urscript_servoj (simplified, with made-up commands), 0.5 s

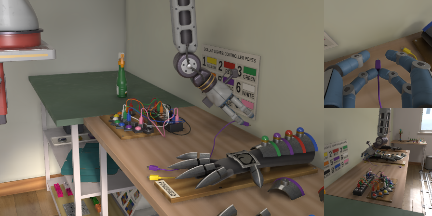R joints 11 70 104 6 -42 91, 805 -150 98, 71 -21 -67, -31 -95 -3, 26, tips 18 -21 147, 18 21 147, -18 8 144, -18 -8 145. Torso joints 599. Base. Camera 81 -1144 451, 39 88 -26, 92 -40 1
servoj([0.1964, 1.2243, 1.8082, 0.1067, -0.7315, 1.5910])
rq_move(202)
set_thumb([0.018, -0.021, 0.147])
set_index([0.018, 0.021, 0.147])
set_middle([-0.018, 0.008, 0.144])
set_ring([-0.018, -0.008, 0.145])
set_torso([0.599])
set_base([0.000, 0.000, 0.0000])

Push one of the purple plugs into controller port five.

servoj([0.0822, 1.0756, 1.8064, 0.1505, -0.2074, 1.6003])
set_index([0.018, 0.022, 0.147])
set_middle([-0.019, -0.002, 0.139])
set_ring([-0.020, 0.001, 0.140])
set_base([0.000, 0.000, 0.0001])
